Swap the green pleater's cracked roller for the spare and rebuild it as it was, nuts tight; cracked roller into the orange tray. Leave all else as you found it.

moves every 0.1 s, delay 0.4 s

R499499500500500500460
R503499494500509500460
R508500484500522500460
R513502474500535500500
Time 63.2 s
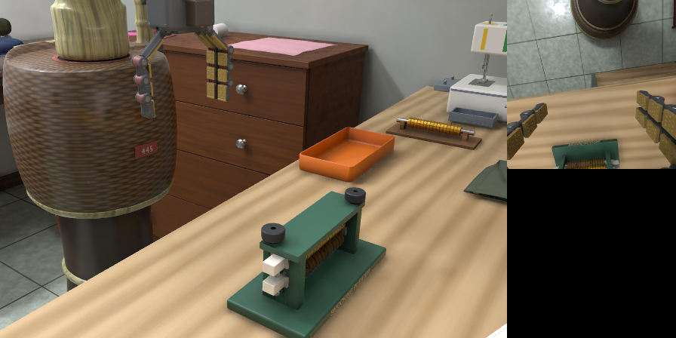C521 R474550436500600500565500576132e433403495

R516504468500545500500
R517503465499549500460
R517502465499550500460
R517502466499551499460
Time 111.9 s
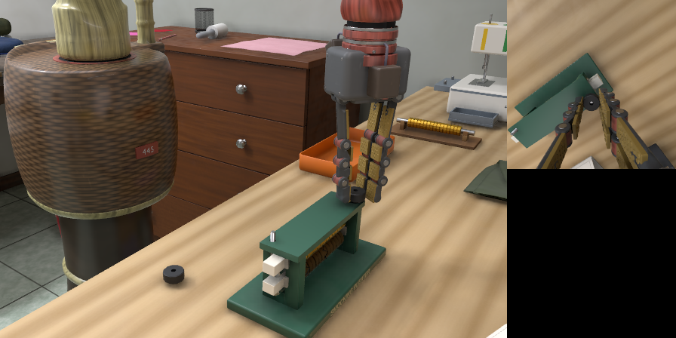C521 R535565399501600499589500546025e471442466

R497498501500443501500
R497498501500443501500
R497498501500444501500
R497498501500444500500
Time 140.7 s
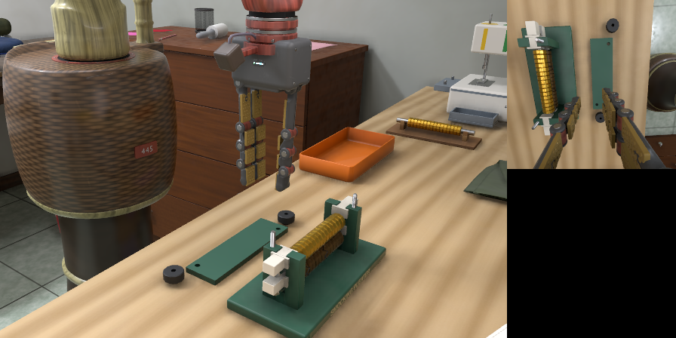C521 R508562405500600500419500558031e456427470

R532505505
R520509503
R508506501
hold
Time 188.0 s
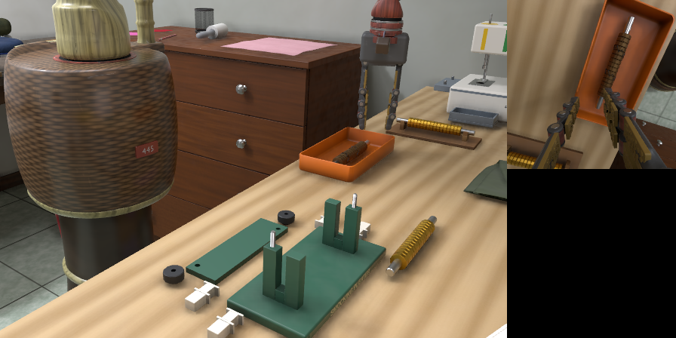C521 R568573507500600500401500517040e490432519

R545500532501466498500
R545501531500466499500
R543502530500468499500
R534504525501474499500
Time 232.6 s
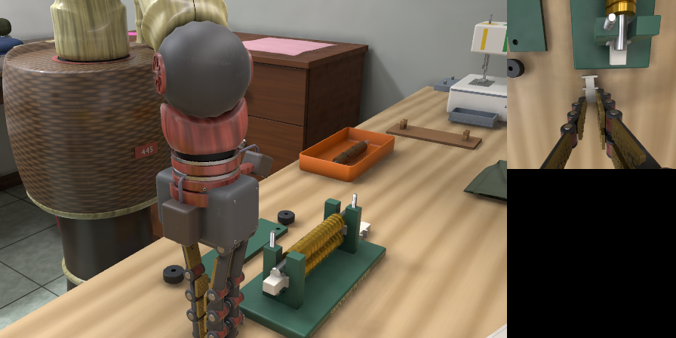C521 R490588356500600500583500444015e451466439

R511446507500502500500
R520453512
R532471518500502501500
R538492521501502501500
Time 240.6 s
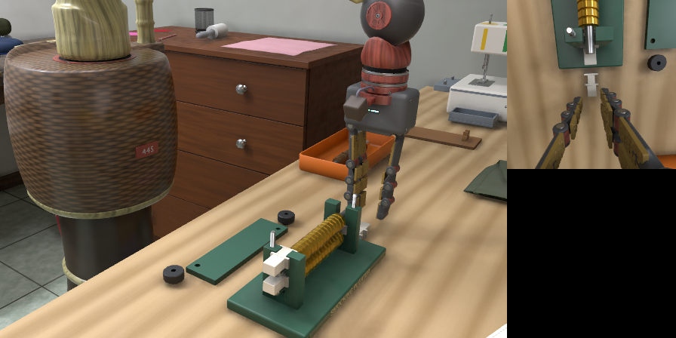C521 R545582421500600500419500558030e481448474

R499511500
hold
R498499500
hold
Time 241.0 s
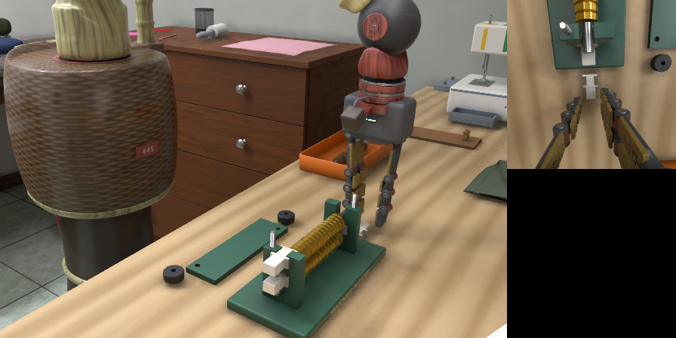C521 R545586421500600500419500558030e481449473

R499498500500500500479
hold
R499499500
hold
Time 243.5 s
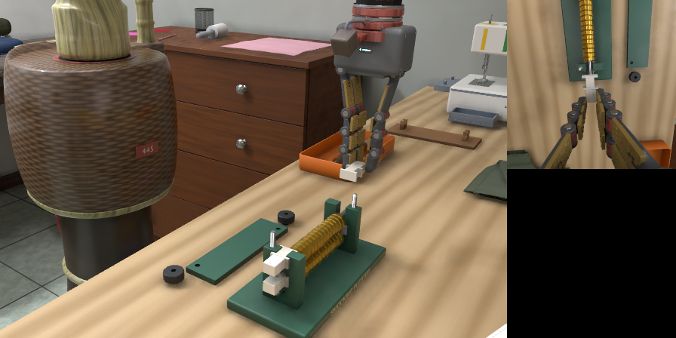C521 R538560411500600500419500559015e472436472

hold
hold
hold
hold
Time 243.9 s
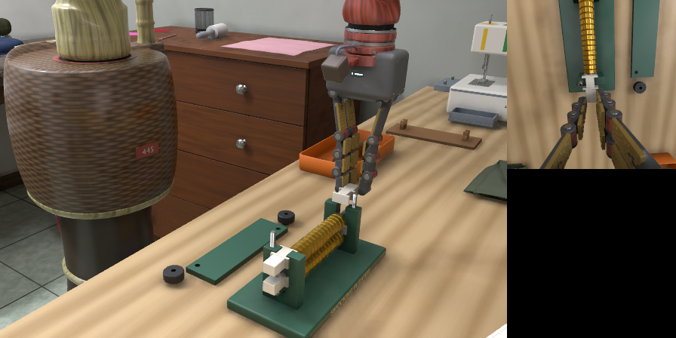C521 R536566408500600500419500559015e472439470

R499499501
hold
hold
R499498500
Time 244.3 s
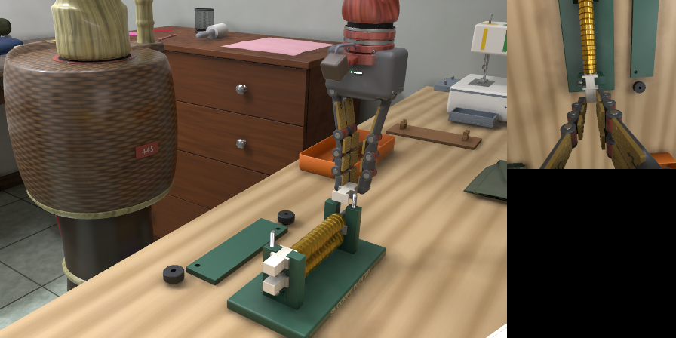C521 R536566408500600500419500559015e472439470

hold
R499500500
R500502501
R500503502
R499503501
R499503501
R499504501
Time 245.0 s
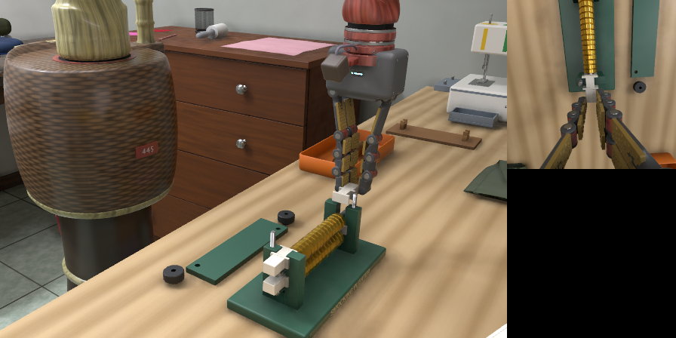C521 R536567408500600500419500559015e472440470

R499505501
R499504500501500500500
R499503500
R499503500
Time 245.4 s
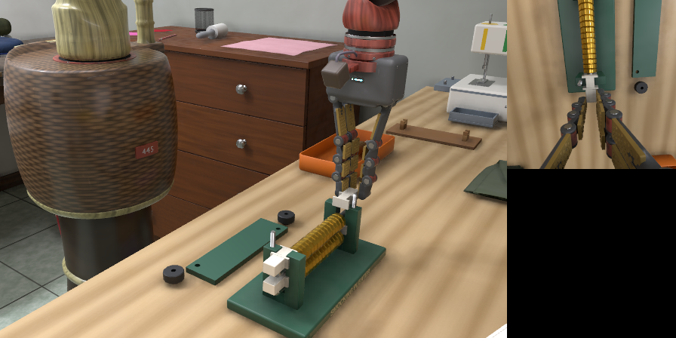C521 R537568409500600500420500559015e473441470

R499502501499500500515
R499500501
hold
hold
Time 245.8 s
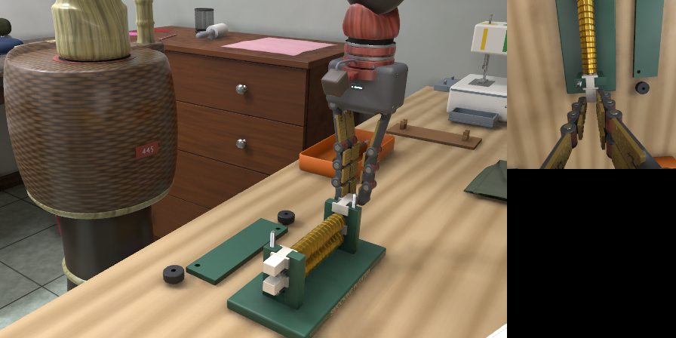C521 R537571409500600501420500559015e474442469

R499498500
hold
hold
hold
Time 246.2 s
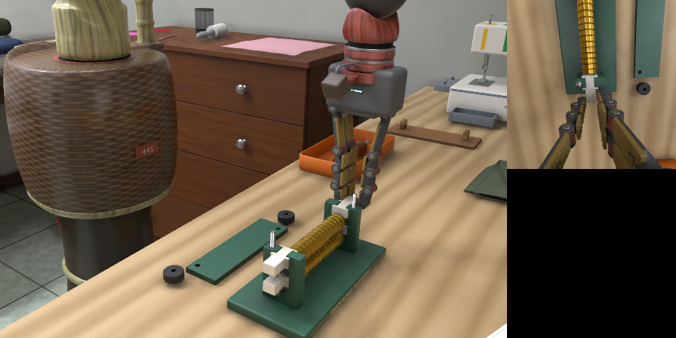C521 R537572409500600500420500559021e474443469

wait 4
R497484501500500499538
R494472500
R480466498
R463474497501499501500
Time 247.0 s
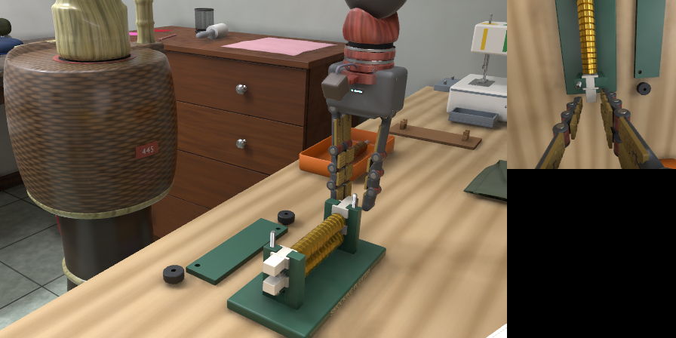C521 R537572409500600500420500559030e474443469

R452489494
R448507493
R449522494
R454529495500500500500
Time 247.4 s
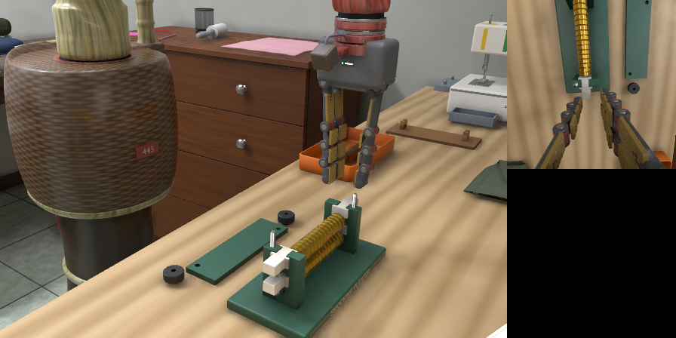C521 R531562408501600499419501559030e470436471

R459535497
R465537497500499500500
R474532498
R483524499
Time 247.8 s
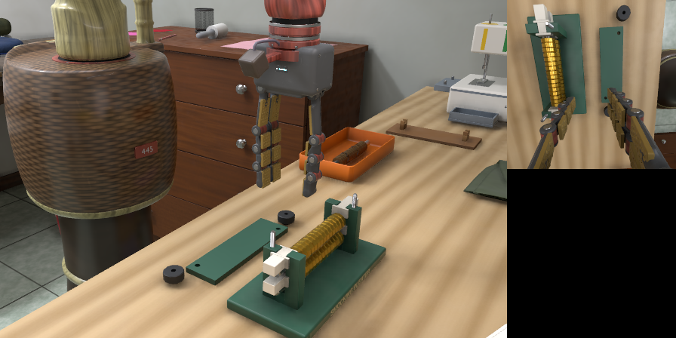C521 R510567405500600501419500559058e460431470

R492512500
hold
hold
hold
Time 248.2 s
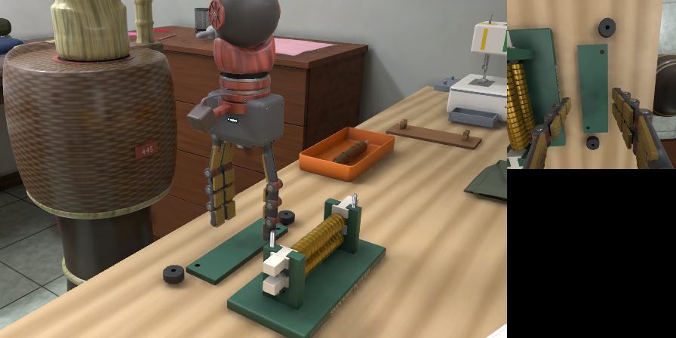C521 R497582404501600501418500558068e455436464

hold
hold
R500498501
hold
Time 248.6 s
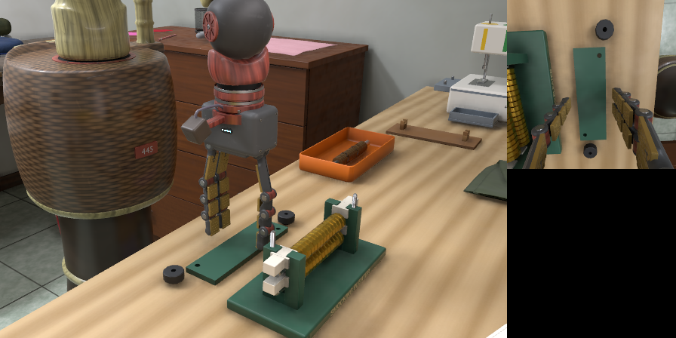C521 R496584404501600501419500558068e455437462

R500498501
hold
R500499501
hold
R500501502
R500506502499500500500
R500510502
R500509501
R499505501
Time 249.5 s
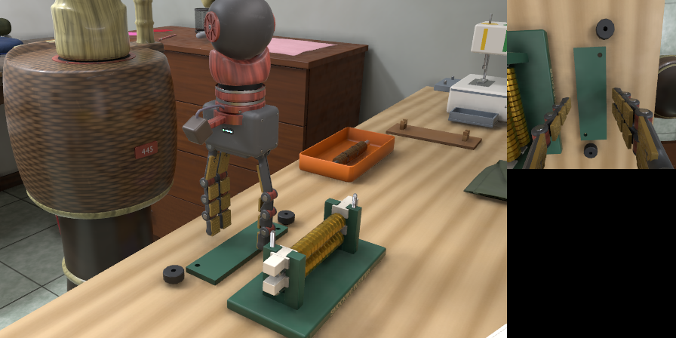C521 R496584404500600501419500558068e455437462

R499501501
hold
R500498501500501500474
hold
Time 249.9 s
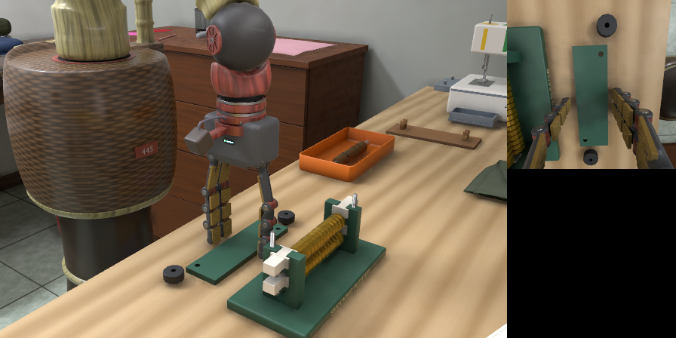C521 R496588404500600500418500558068e456440462

hold
hold
hold
hold
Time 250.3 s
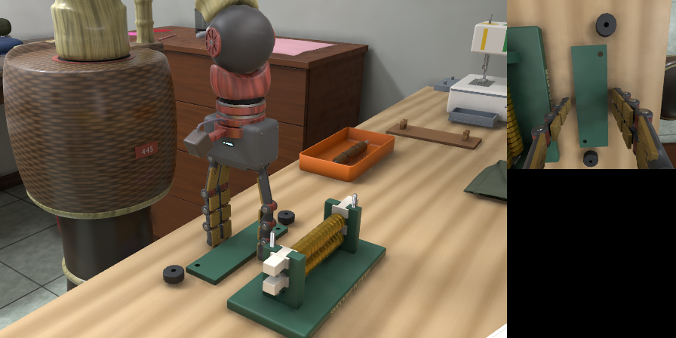C521 R496589404500600500419500559068e457440461

hold
hold
hold
hold
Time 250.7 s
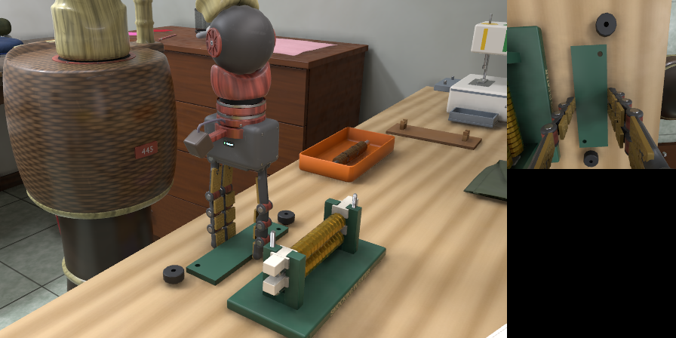C521 R496589404500600500419500559052e457440461

hold
hold
R499487501
R500475501
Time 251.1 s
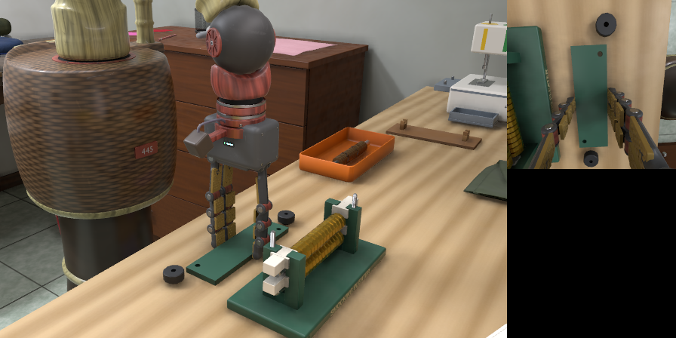C521 R496589404500600500419500559051e457440461

R502461499
R505454498
R511451493500499501500
R517455488
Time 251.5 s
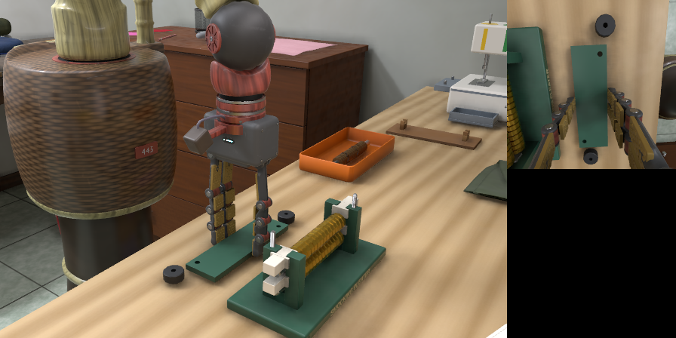C521 R496586404500600500419500559051e456439462

R526466482
R534478476
R537490474
R536496475
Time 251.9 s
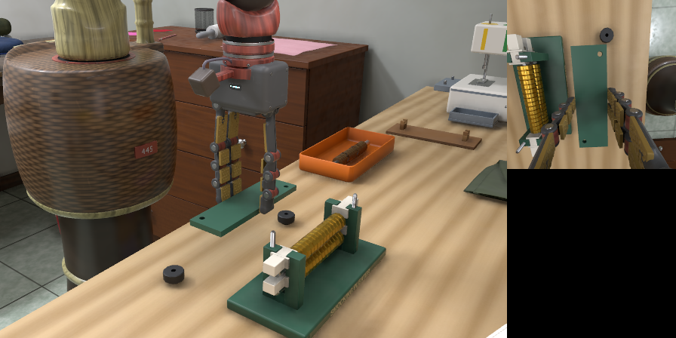C521 R499567402500600500419500558051e454430467

R528500481
R518501488
R507499495
hold
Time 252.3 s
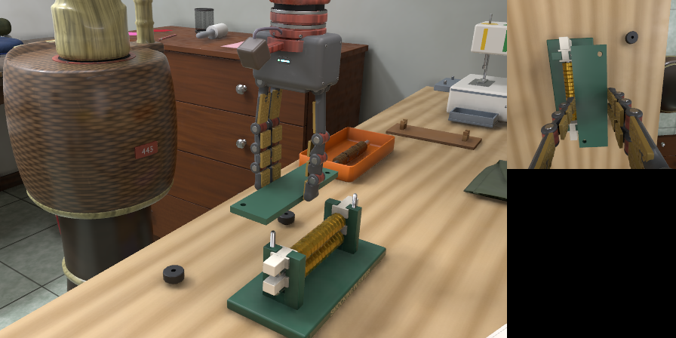C521 R514560391499600501419498558051e459434464

R499497501
hold
hold
hold
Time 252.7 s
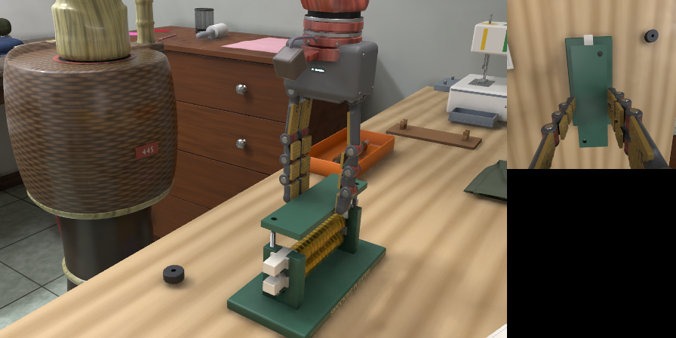C521 R521561387499600500418499558051e464441460

R499499501
R499501500
R499502500
R499503500
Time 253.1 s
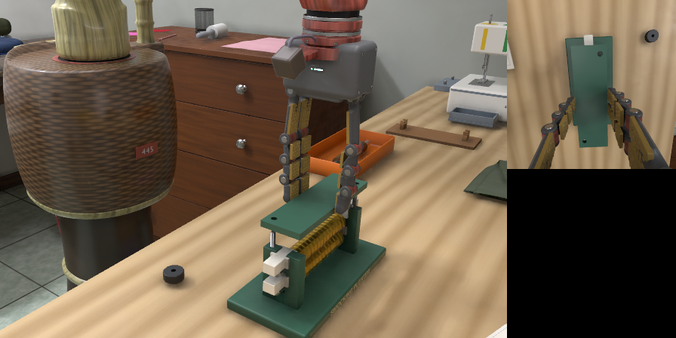C521 R521561387499600500419500558051e464441460

R499503501
R499504502
R500503502
R500503501500500499500
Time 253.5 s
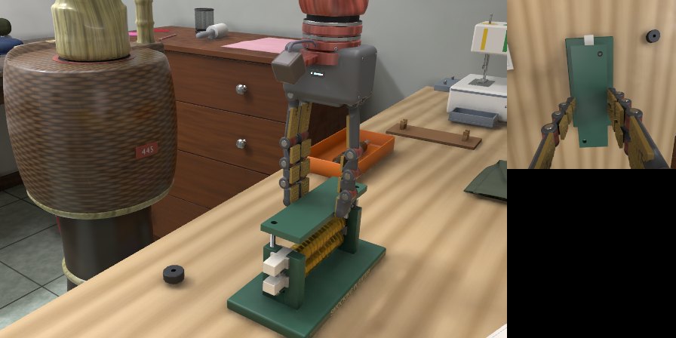C521 R521562386500600500419500558051e464442460

R500503501
R499503501
R499503501
R499502501
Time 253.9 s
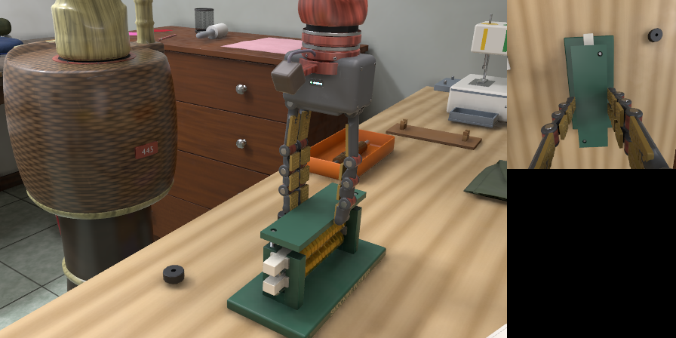C521 R521565386500600500419500558051e464443459

R499502501500500500517
hold
hold
hold
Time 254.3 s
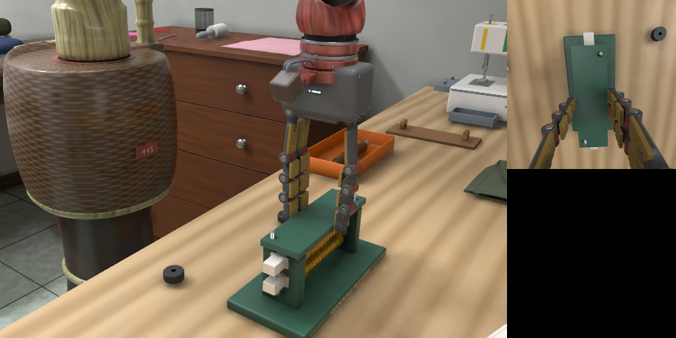C521 R521567386500600500419500558051e465444459

hold
hold
hold
hold
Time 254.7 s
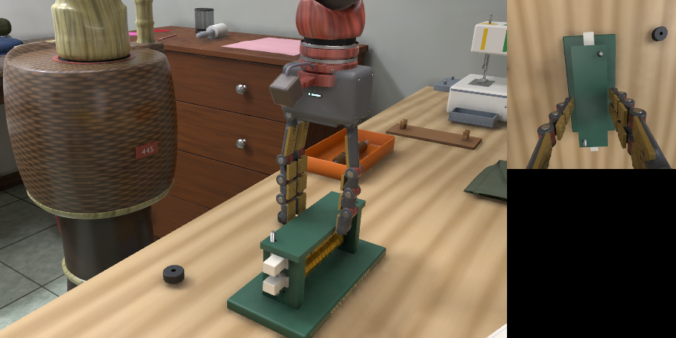C521 R521568386500600500419500558062e465445459

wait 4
R499487503500498500474
R498476507500496500500
R496473522499492500500
R492483539500487500500
R491496548500485500500
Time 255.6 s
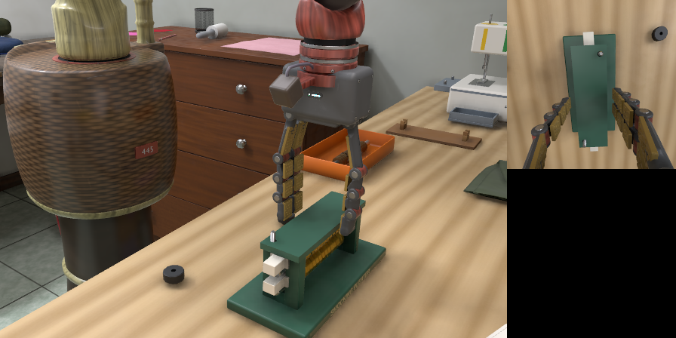C521 R521568386500600500419500558068e465445459

R492508549501484501500
R492520547501484501500
R493527543501484500500
R492533538501485500500
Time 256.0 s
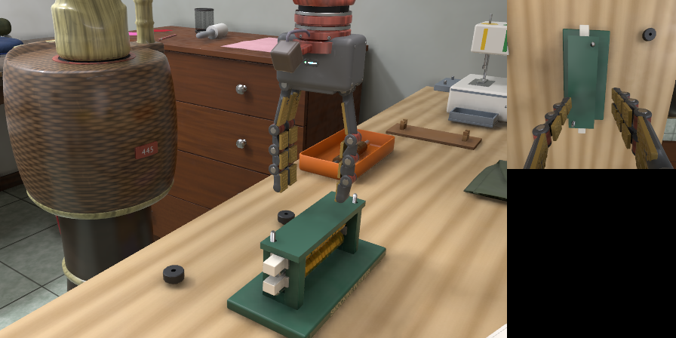C521 R519560395501600499412501548063e462435466

R493534532500486500500
R494529524500489500500
R496521516501492500500
R498510508501496500500
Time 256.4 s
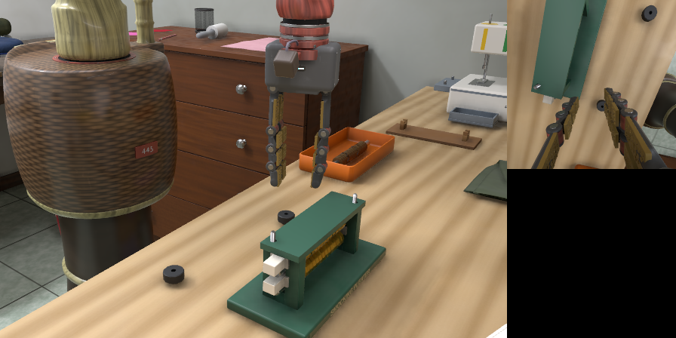C521 R516567415500600499403500526042e462429474

R498503503
hold
hold
hold
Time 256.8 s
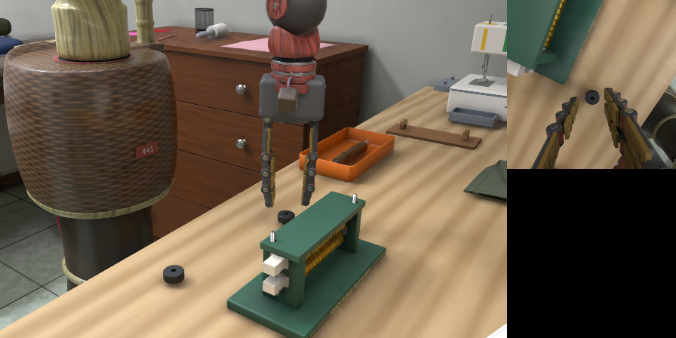C521 R514580425500600500400500509042e465433475

Re504500496
R499498499
hold
hold
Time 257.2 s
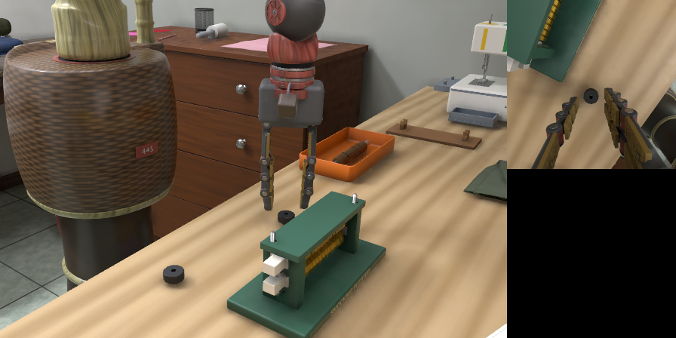C521 R514581426500600500400500508042e465433475

hold
R499506500
R499514500
R499516500
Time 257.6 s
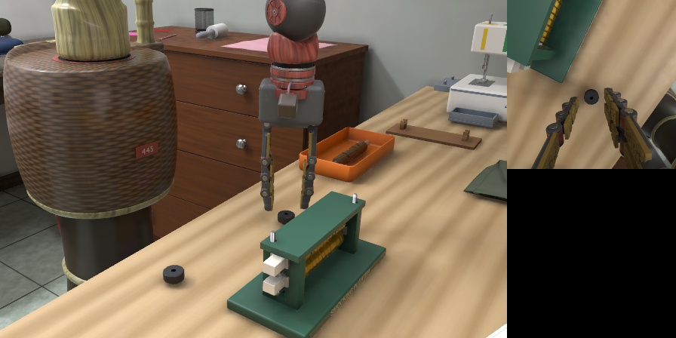C521 R514581426500600500400500508042e465433475

R500510500
R499504501
hold
hold
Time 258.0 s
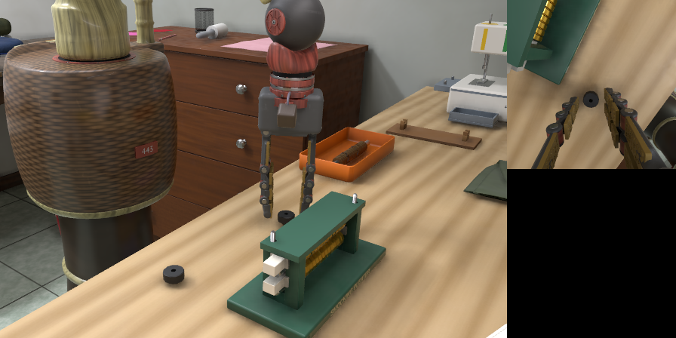C521 R514586426500600500400500508042e466435474

R500498500499500500478
hold
hold
hold
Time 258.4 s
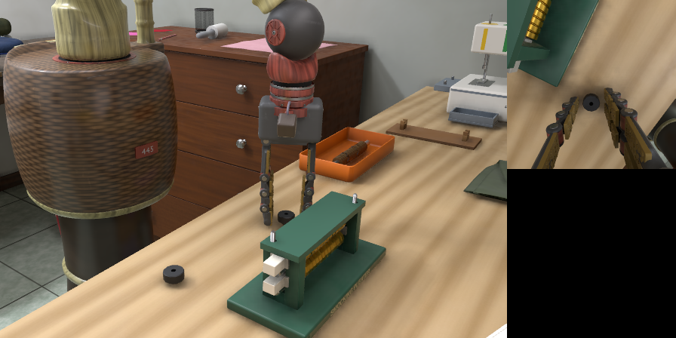C521 R514588426500600500400500508042e467437473

hold
hold
hold
hold
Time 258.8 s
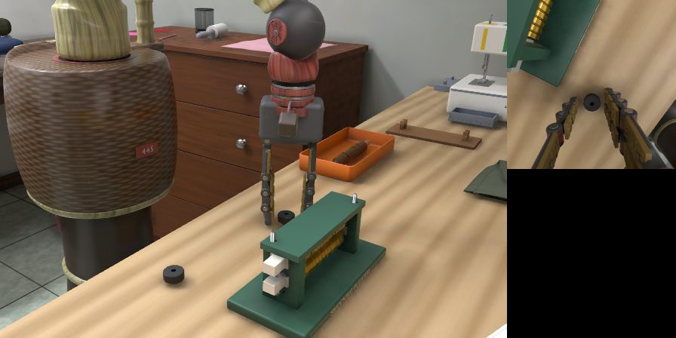C521 R514588426500600499400500508041e467437473

hold
R499499500500500499492
hold
hold
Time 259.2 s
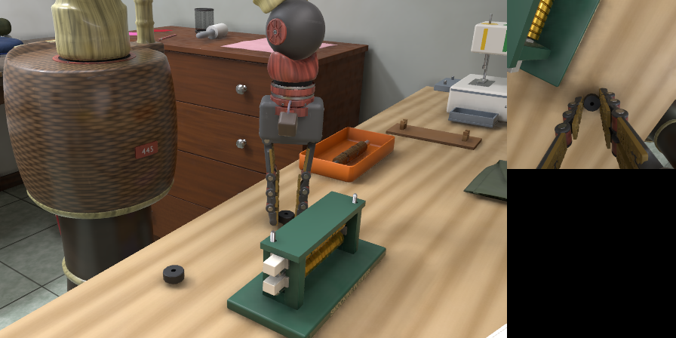C521 R514588426500600499400500508026e467437473

hold
hold
hold
hold
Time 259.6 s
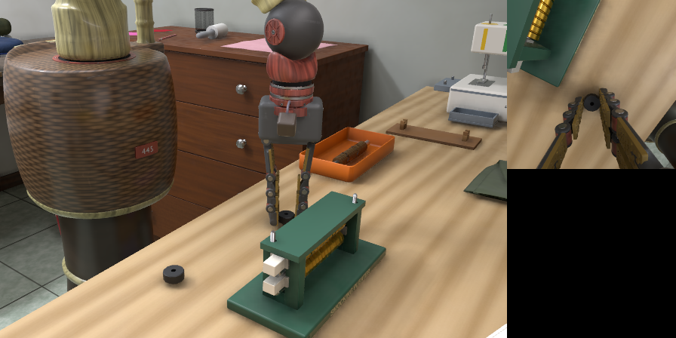C521 R514588426500600499400500508025e467437473

R499486501
R500472499500498500500
R509460489500491500500
R517459479501483501500
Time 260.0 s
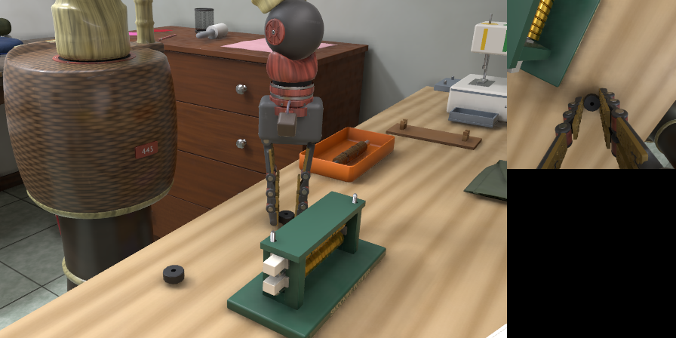C521 R514588426500600499400500508025e467437473

R524462470501479500500
R527466466500478500500
R528468465500478500500
R527470468500480500500
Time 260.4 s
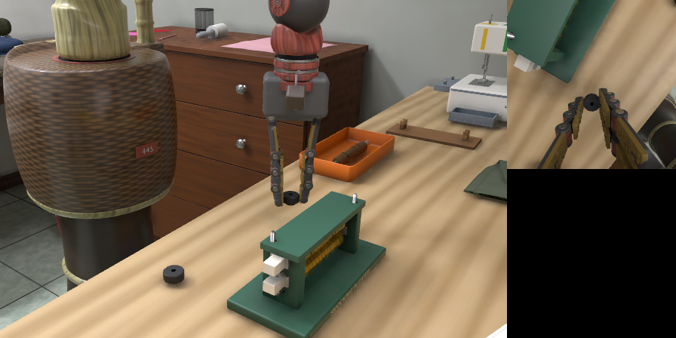C521 R516576423500600499400500499025e465432475

R520483476500485499500
R512497484499490499500
R505502493499495499500
hold
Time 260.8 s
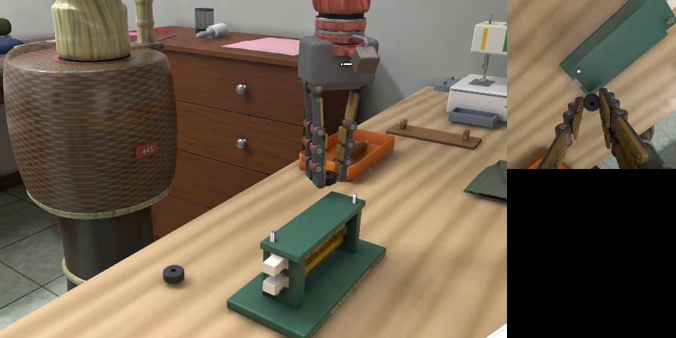C521 R528562408499600500405499467025e467433472

R499498501
R499499501500500500500
R499499501
R499499500
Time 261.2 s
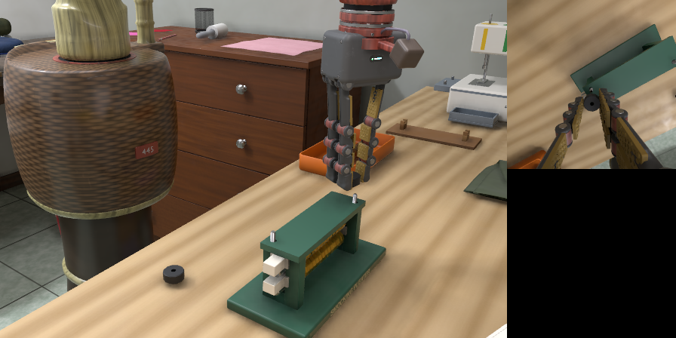C521 R534560402500600500410500456025e470438468

R500499498500498500500
R501499497500496500500
R501500496500496500500
R501500496500496500500
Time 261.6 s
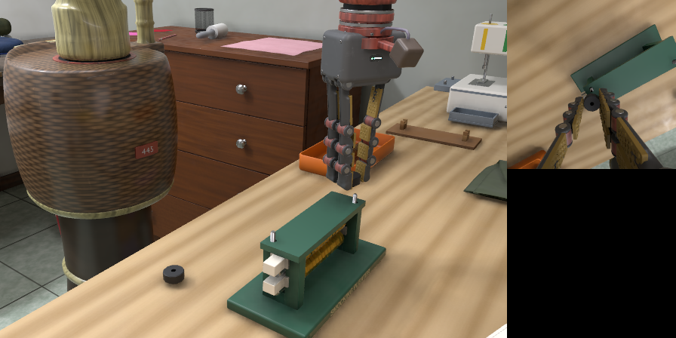C521 R533560403500600500410500455025e470438469

R501500496500496500500
R501500496500496500500
R500501498
R499502500
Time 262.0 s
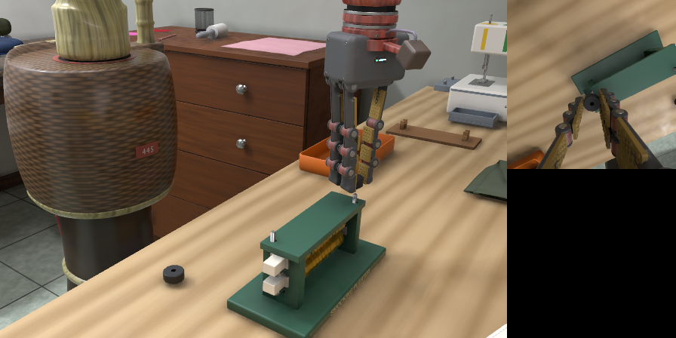C521 R534561401500600500413500451025e470439468

R499503501
R499504501
R499504501
R499503500
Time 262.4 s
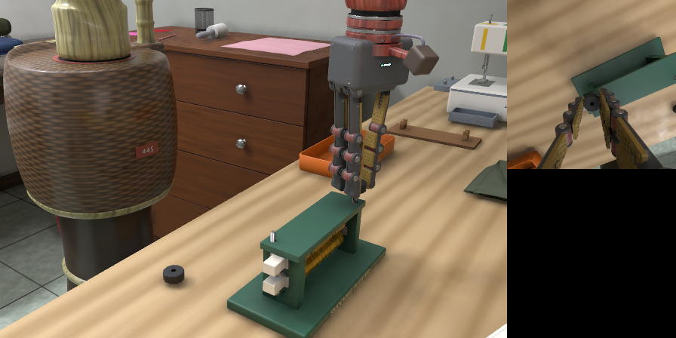C521 R535562399499600500415500447025e471441466

hold
hold
R499500501500523500504
R499500501500547500500
